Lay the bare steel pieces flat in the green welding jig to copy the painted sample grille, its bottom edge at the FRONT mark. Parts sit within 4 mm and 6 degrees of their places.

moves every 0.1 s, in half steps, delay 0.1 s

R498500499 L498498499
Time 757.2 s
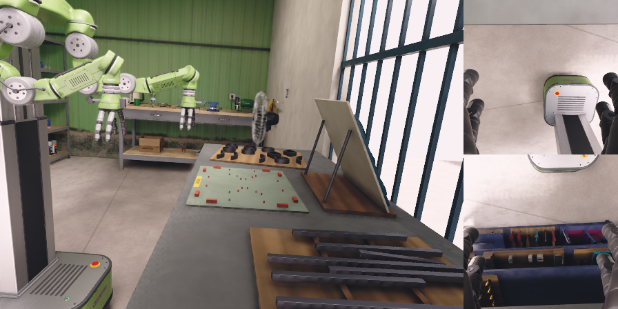C512 R390549520500600500502500600126t518426647i518574647m482574647r482426647e319514509 L446549624500600500498500400126t518574647i518426647m482426647r482574647e371502614

R504500501 L495490507500498500500
R515498503 L489478516500496500500
R546494507 L478458543500490500500
R584486512500502500500 L465434575500482500500
R611468511499506497500 L457438594500476500500
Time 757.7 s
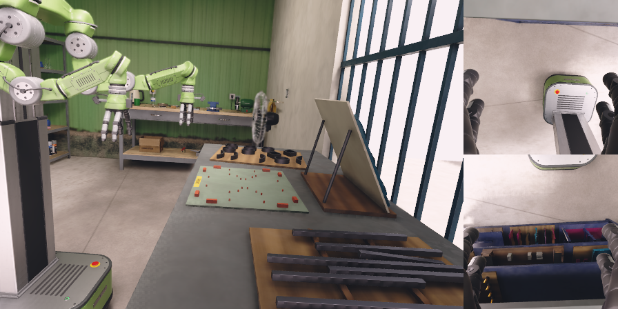C512 R398549521499600500502500600126t518426647i518574647m482574647r482426647e324514510 L442542631500600500503500400126t518574647i518426647m482426647r482574647e369499616

R625448506499510497500 L456464596500476500500
R618438494501514498500 L461484580499480502500
R599444473501518496500 L473492549501488503500
R571462450501520496500 L484496523502494501500e500502510
R538482424501522496500 L491498506e504504505
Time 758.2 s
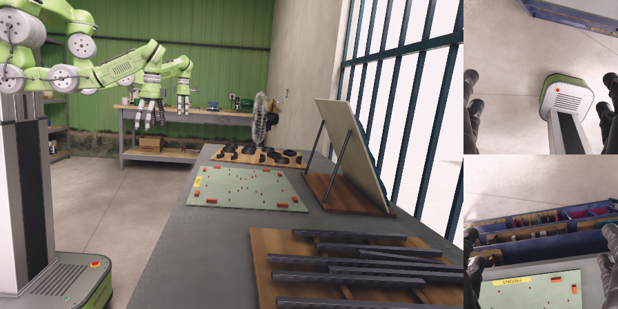C512 R426537520498600500513501599126t518426647i518574647m482574647r482426647e355502513 L434535650500600499520499402126t518574647i518426647m482426647r482574647e364493624

R509494406501520496500 Le506500502
R488496402499518497500
R481498419498514499500
R484498450498508499500
R492500477
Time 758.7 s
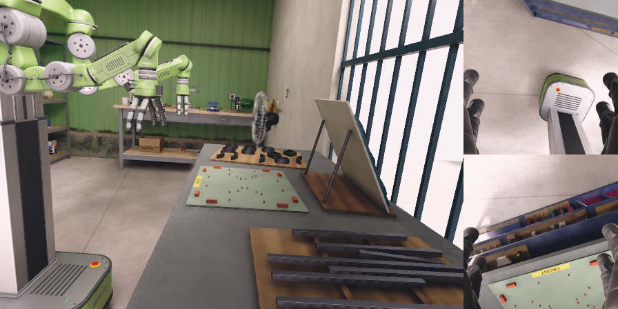C512 R429535498500600500530500595126t518426647i518574647m482574647r482426647e357500505 L433535651500600500521500402126t518574647i518426647m482426647r482574647e364494624

hold
R498500499
hold
hold
hold
R496498499
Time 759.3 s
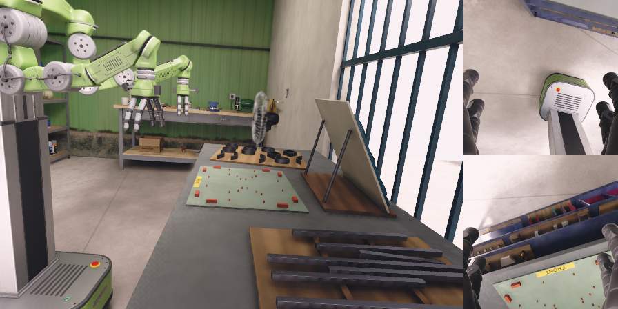C512 R428535495500600500531500595126t518426647i518574647m482574647r482426647e357501504 L433535651500600500521500402126t518574647i518426647m482426647r482574647e364494624

R496498499 L496496499
R496498499
hold
L497498498
hold
hold
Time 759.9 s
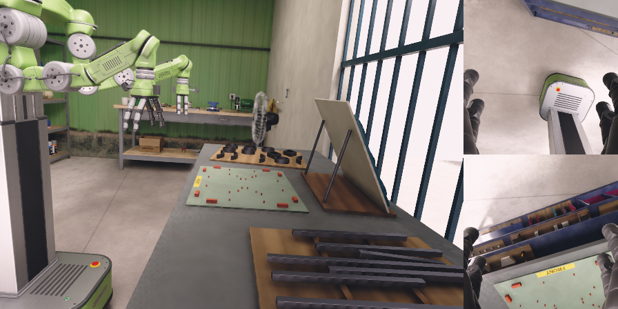C512 R428535495500600500531500595126t518426647i518574647m482574647r482426647e356500504 L433535651500600500521500402126t518574647i518426647m482426647r482574647e363494624

B500498501
B500493504
B499488508
B499483512
B499478515
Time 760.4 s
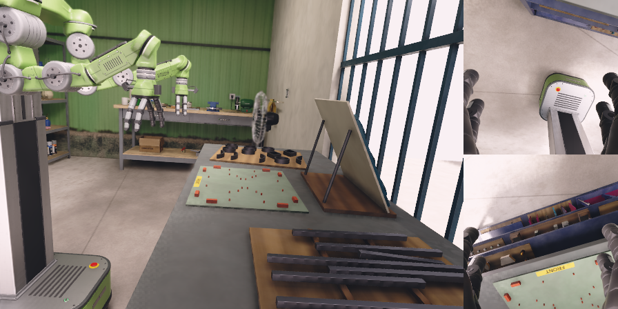C512 R429535494500600499530501596126t518426647i518574647m482574647r482426647e357500502 L431535650500600500522500403126t518574647i518426647m482426647r482574647e362494622

B498474517
B498469520
B499464524
B499460527
B498457529
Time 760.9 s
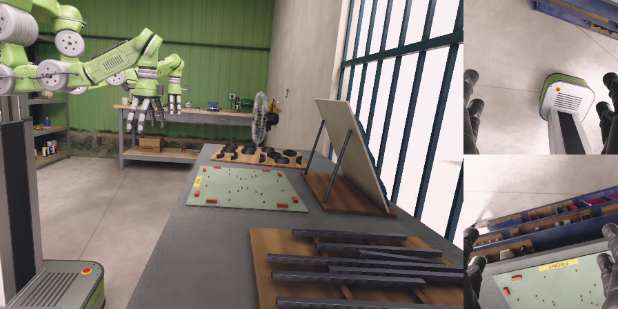C512 R432535487500600500522500598126t518426647i518574647m482574647r482426647e360500491 L422535643500600500530500405126t518574647i518426647m482426647r482574647e357494611

B498453531
B498449534
B498445536
B498442539
B498440540
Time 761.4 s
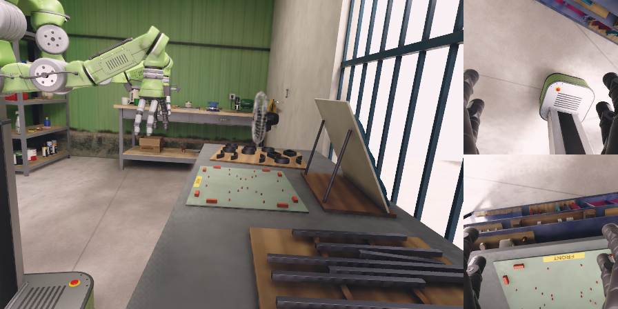C512 R440535477500600500509500600126t518426647i518574647m482574647r482426647e367500472 L410535630500600500542500409126t518574647i518426647m482426647r482574647e349494590

B498438542
B498436543
B498433544
B498432544
B498432546
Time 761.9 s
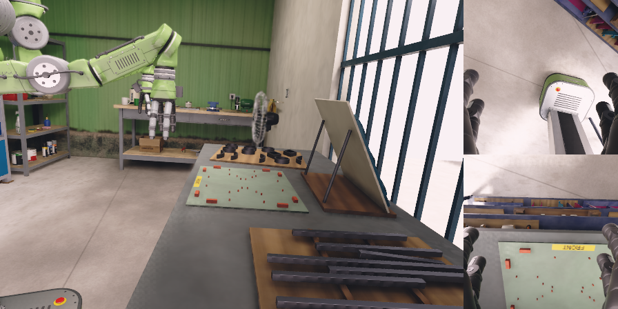C512 R451535465500600500493500600126t518426647i518574647m482574647r482426647e380500449 L396535611500600500556500417126t518574647i518426647m482426647r482574647e343494563

B498431547
B498430546
B498430546
B498431546
B498433545
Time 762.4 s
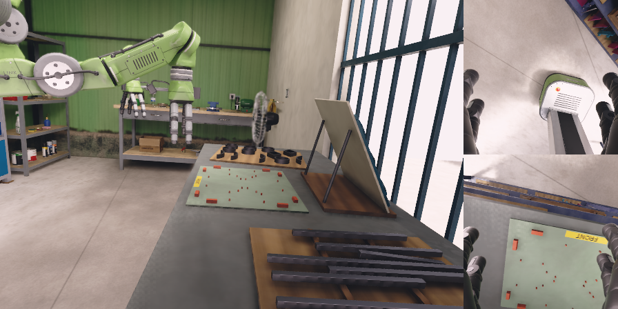C512 R465535455500600500475500597126t518426647i518574647m482574647r482426647e398500426 L385535589500600500570500429126t518574647i518426647m482426647r482574647e341494532

B498433545
B499435543
R498498499 B499437542
B498440540
B498442539
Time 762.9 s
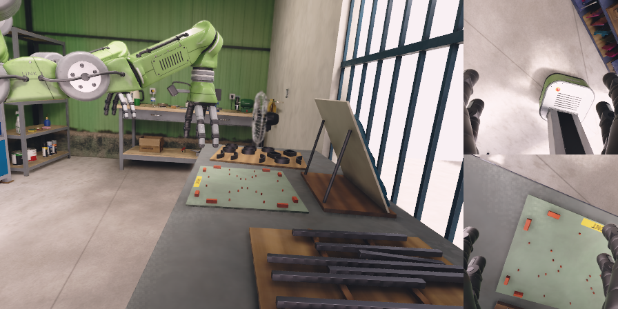C512 R480535448500600500459500591126t518426647i518574647m482574647r482426647e419500408 L379535567500600500581500442126t518574647i518426647m482426647r482574647e345494503

B498445536
B498448535
B498452532
B498456529
B498460527
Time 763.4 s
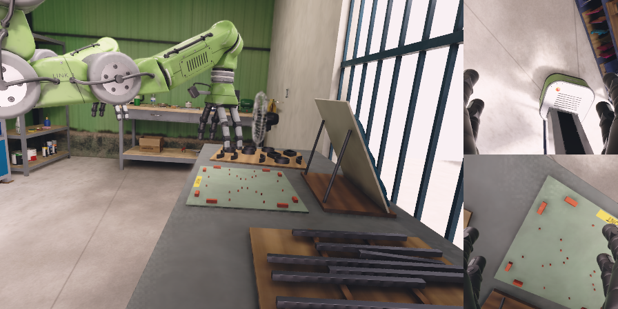C512 R493535443500600500447500585126t518426647i518574647m482574647r482426647e438500396 L377535548500600500588500453126t518574647i518426647m482426647r482574647e352494479

B498464525
B498468521
B499473518
B499477515
B499482512
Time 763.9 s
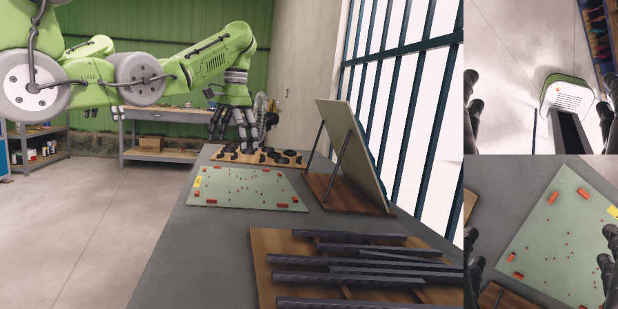C512 R501535442500600500441500581126t518426647i518574647m482574647r482426647e451500390 L376535537500600500592500460126t518574647i518426647m482426647r482574647e358494465

B499488508
B500493505
hold
hold
hold
